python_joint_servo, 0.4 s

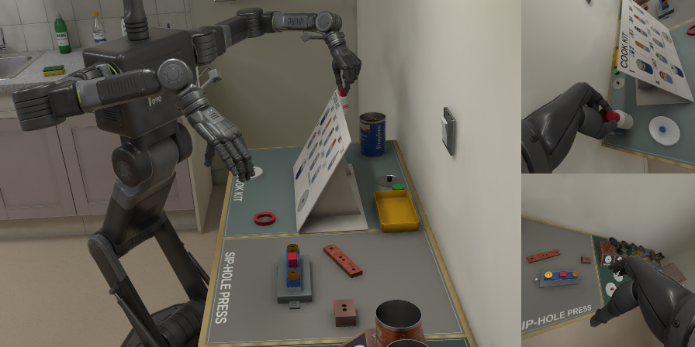R joints 112 56 -100 98 -102 69 -135, 537 -282 335, 0 1 -100, 100 0 0, 96, tips 15 -12 123, 21 106 124, 4 106 125, -13 107 122, -28 104 102. L joints 93 103 -91 100 109 -61 -32, 346 520 234, 0 -1 -100, -90 43 0, 9, tips 15 -29 124, 15 -61 125, 7 -45 63, -10 -43 56, -22 -41 51. Torso joints 388. Base. Camera 1399 -1220 925, -57 70 -43, 79 60 -8
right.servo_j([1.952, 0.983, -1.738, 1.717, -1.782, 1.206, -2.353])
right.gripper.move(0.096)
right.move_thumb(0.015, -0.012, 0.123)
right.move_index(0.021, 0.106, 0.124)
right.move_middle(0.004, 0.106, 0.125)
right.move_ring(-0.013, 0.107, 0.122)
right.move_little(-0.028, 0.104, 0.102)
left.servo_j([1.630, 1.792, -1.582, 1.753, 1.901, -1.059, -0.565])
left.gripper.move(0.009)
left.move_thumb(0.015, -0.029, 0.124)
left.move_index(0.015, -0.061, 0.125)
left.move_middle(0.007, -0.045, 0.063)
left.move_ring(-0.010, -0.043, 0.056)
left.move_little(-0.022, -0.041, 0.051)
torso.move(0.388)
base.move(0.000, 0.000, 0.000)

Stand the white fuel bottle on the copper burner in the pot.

left.servo_j([1.596, 1.594, -1.555, 1.471, 1.873, -1.040, -0.532])
left.gripper.move(0.000)
left.move_thumb(0.016, -0.041, 0.121)
left.move_index(0.017, -0.049, 0.122)
left.move_middle(0.006, -0.045, 0.063)
left.move_ring(-0.010, -0.042, 0.056)
left.move_little(-0.021, -0.041, 0.051)
